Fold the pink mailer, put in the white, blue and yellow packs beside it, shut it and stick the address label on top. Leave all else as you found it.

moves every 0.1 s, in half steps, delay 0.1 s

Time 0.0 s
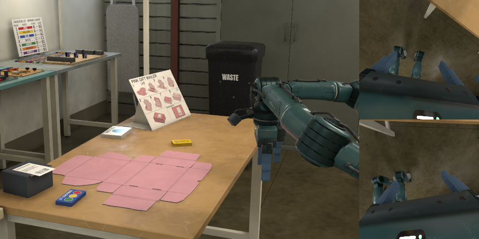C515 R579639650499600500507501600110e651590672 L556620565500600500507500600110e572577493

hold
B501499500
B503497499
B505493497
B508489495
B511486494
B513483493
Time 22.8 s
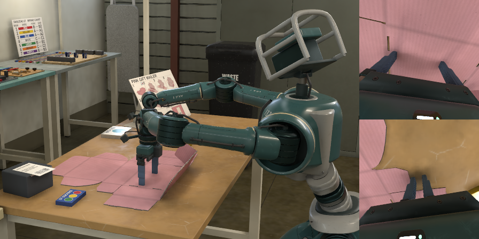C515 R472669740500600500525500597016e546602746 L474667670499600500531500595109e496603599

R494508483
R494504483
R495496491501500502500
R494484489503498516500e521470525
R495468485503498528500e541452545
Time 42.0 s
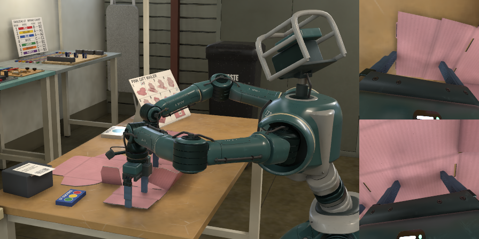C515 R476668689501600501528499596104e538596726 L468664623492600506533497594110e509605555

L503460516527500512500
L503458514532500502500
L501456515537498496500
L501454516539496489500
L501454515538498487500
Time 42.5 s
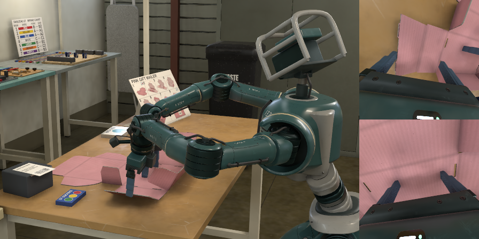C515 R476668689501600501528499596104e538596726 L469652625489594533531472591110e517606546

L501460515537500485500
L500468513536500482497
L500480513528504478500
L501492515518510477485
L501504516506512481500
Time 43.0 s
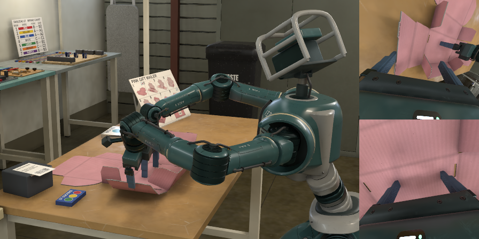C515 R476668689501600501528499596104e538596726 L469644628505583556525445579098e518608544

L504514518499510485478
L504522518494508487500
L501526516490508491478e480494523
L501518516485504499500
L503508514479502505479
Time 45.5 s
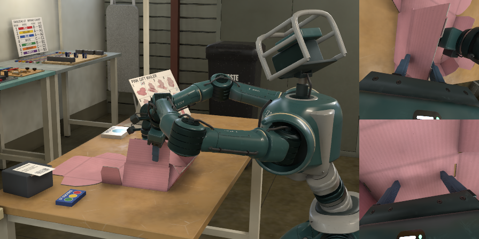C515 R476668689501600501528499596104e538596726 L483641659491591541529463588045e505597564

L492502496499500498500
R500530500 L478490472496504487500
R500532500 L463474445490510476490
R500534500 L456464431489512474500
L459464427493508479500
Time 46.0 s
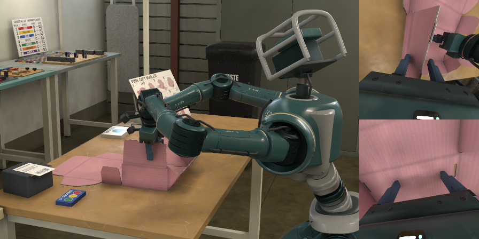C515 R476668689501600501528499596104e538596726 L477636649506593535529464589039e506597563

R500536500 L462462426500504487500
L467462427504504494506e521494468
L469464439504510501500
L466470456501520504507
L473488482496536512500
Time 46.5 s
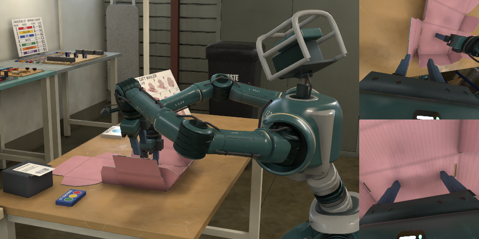C515 R476668689501600501528499596104e538596726 L469626632513592536536461585049e509596558

L480506503489552518506
L481518513486558522500
L479522518489560523505
L477522518489560523500e484492535
L475524519489560523505e486490534
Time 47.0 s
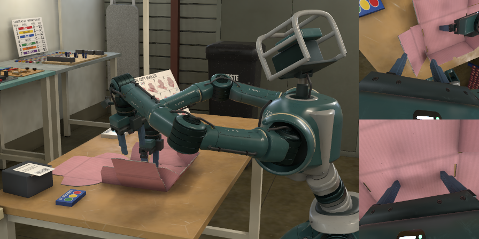C515 R476668689501600501528499596104e538596726 L464629634509597520580481557060e505595567

L473524522488560521500
L473524522488560521506
L473524522489560523500
L472524522489560523505
L472524524489560523500
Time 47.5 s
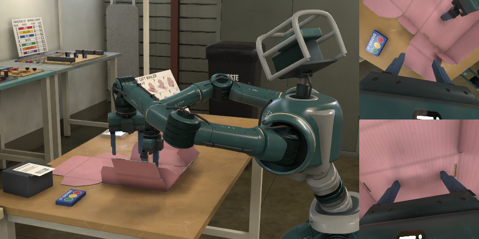C515 R476668689501600501528499596104e538596726 L458634640496600507600504505076e501595575

L471526527490556520505e494498521
L464534537492544515500
L455542549495530510519
L450552559497516505500
L451554561499504503500
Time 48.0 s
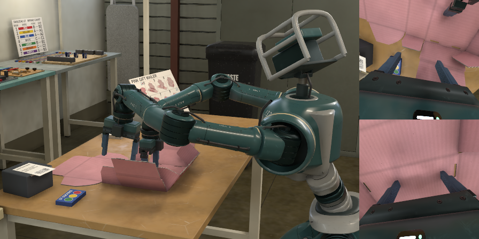C515 R476668689501600501528499596104e538596726 L449643651486599504594515469099e498598587

L467536539
L486516515
L494504502
hold
L496508501
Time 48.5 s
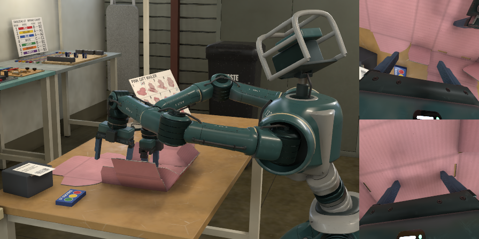C515 R476668689501600501528499596104e538596726 L445647656485599504594516470100e497600593

L496538499499500492500
L497568499497500484500
L497564499497500486500
L497540499497500492500
L500522500498498494500
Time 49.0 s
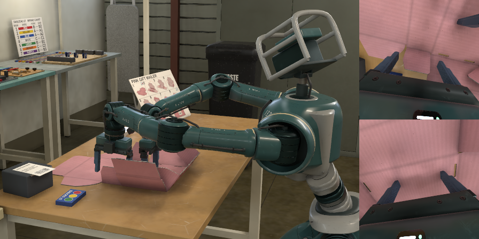C515 R476668689501600501528499596104e538596726 L445658655493600502595507470100e496606596

L502518499
L508512497499500498500
L513504496e502490482
L515492495499500498500
L513480496499500496500
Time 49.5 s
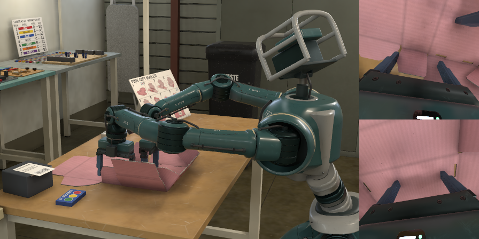C515 R476668689501600501528499596104e538596726 L448659654494600502595506470101e496605594

L517476494498500494500
L523476492497500492500
L530478490
L536478488497502491500
L542480486494500483500
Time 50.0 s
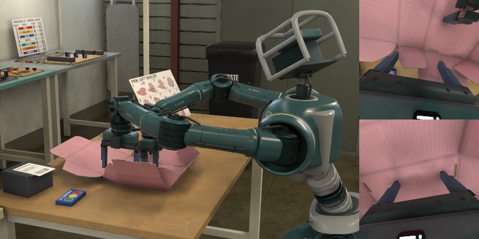C515 R476668689501600501528499596104e538596726 L453651652496600501595504470101e497601590

L544482487492500475500
L548486486492500475500
L550494485492502477504
L549504483493506479500
L545512485495510485508e502498482
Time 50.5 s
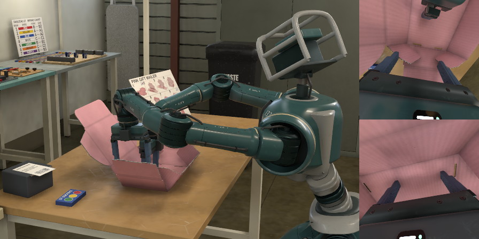C515 R476668689501600501528499596104e538596726 L465645649511599496594488469106e498600588

L542520488497516491500e503500478
L533524491499518496500
L519528500503510503500
R501528502 L506528511505498509490
R507492502496500499500 L499526515504488505500
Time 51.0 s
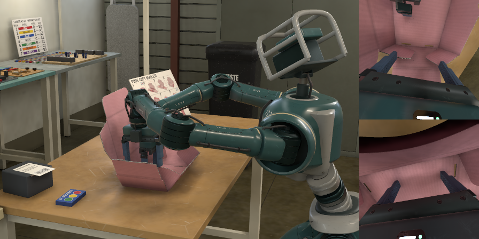C515 R476668689501600501528499596104e538596726 L472646648505600498592495461102e499599581

R516448505492500501492e521458531 L502526518502484499494
R528410509485500505500 L504526511499488498500
R539404516483500506482 L506526504
R549414532483502506500
R552424548482502504484
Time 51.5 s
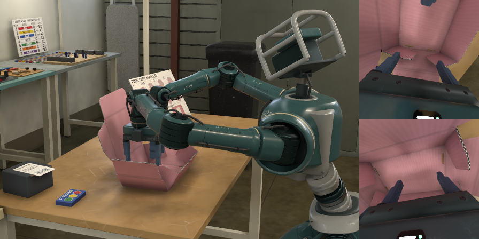C515 R485649693497599490528511595084e548584741 L471646650504600498595495468095e499599583

R551436559480500504500
R547448564480500504484e574486583
R547456571482500504500
R549458576482500504484
R550468578482500504500
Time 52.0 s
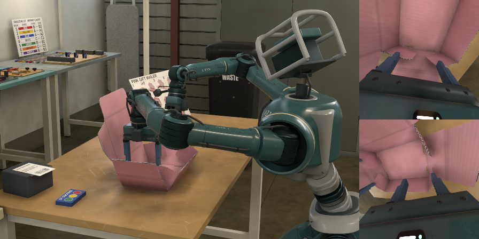C515 R498634711491596473527528592051e568581763 L471646650504600498595495468095e499599583

R548480579482500504486
R547496583484500503500e582528557
R549510589484502503490e584532550
R549524589482502504500
R546534586482500504487
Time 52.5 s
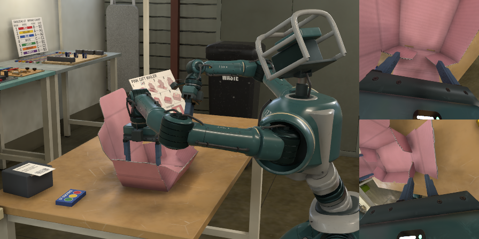C515 R512634733487590458527544586028e591590778 L471646650504600498595495468095e499599583

R541538577486500503500
R532532565489500504500
R517520537
R504508513
hold
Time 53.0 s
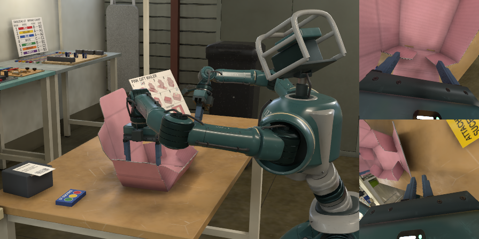C515 R519640747484585450525553581015e602599782 L471646650504600498595495468095e499599583

hold
hold
R490534484500498500500
R483564470498496501500e478510499
R482560460e476506498
R485532456
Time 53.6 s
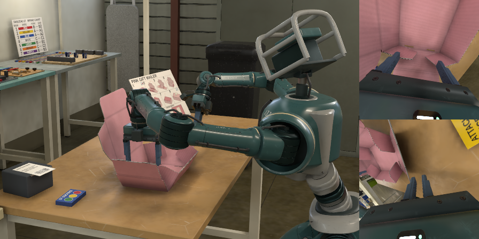C515 R517648743485585449524553581015e599600782 L471646650504600498595495468095e499599583

R486500458498500501500
R488476464
R488464464496500501500
R489466461494500500500
R487472454494500500500
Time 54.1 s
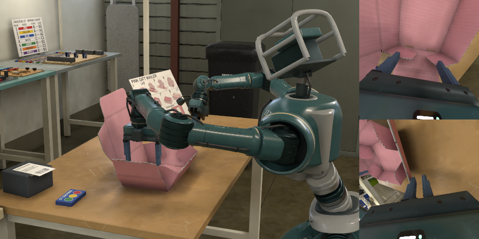C515 R514645732485584447523555580015e594598781 L471646650504600498595495468095e499599583

R483478442492500503507e476488491
R480484435491500503500e473488490 L502528499500498500500
R480488435490500501516e471490489 L500530500500496500488
R481494437490500501500e469498489 L498534501503496501500
R483500444491500503515e473498490 L494538502504496505478
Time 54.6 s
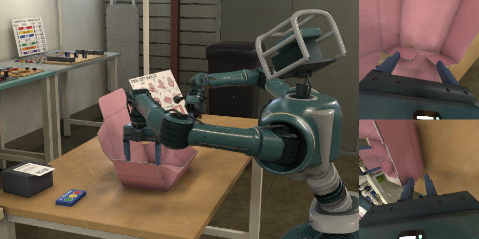C515 R510640716483579441522561576035e587595778 L471646651503600499595497470084e499599582

R489504466 L492540503504496511500
L492540503505498515485
L496540501503500509500
L496534499501500504500
hold
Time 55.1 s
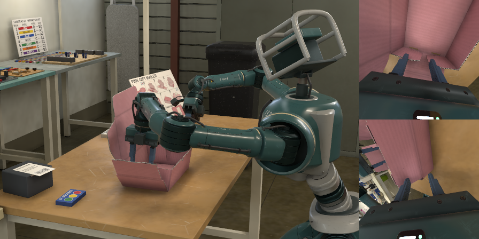C515 R508640710482577439521564574046e585595777 L470648651490599503595510471054e499600579

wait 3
R496502499
hold
R496504499
hold
hold
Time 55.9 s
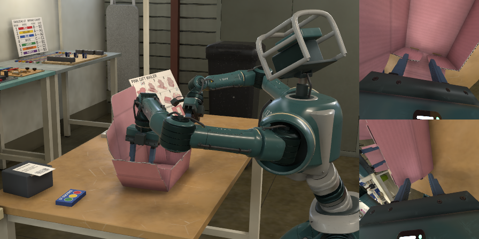C515 R508640710482577439521564574046e585595777 L469648652489599504595511471054e499600579

hold
R487514479496502499504
R478524461492502501518
R481530462
R485530473502502499519
R487530473511500494500
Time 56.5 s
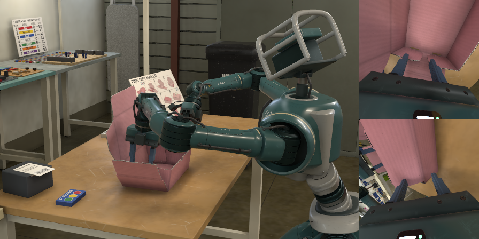C515 R506644704481575436522567571068e580597776 L469648651489599504595511472054e499600579

R487528468518496485500
R489526474523492480495
R493526485525490475491
R496526493528490471500e440472446
R497526497528490470495e444476445
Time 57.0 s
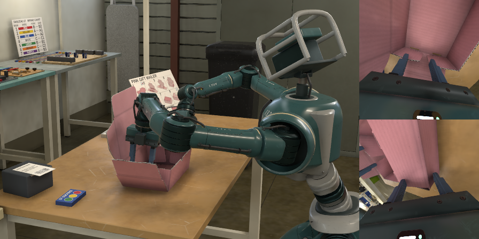C515 R504650698498587450526549583068e565591765 L469648652489599504595511472054e499600579

R496526499526490470500e445484444
R496528501524492471493
R499530504525494468500
R499532504523496469490
R501530508520496472500
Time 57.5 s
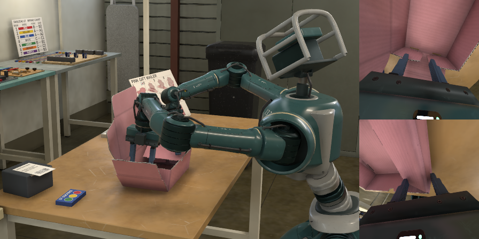C515 R504655699526593473529519594054e552589750 L469648652489599504595511472054e499599579

R500530506517496475490
R501528510516498480489
R501526510514500485490
R503528516511500490490
R505528521509500495490
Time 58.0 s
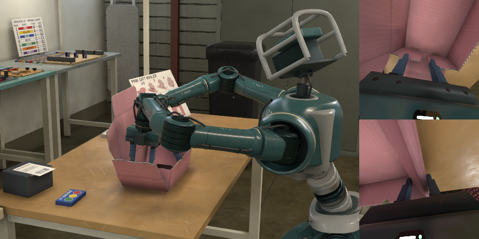C515 R504659701543589487529500596033e545592741 L469648651489599504595511472054e499599579

R504528520506500498490
R503526516505502496471
R503524514505502496500
R501522510
hold
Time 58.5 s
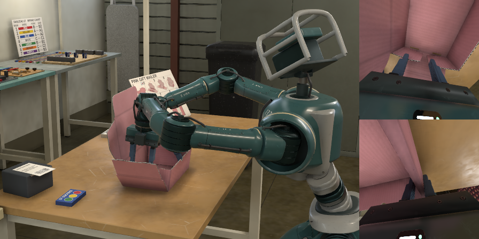C515 R505660703544589487529499596018e546593743 L469648651489599503595511472053e499599579

hold
hold
hold
R499518503506500498500
hold
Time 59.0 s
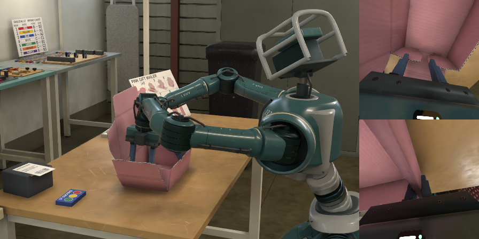C515 R505660704544589488529499596011e546593743 L469649651489599503595511471053e499600579

hold
hold
hold
R497516497506500498497
R498516494506500498510
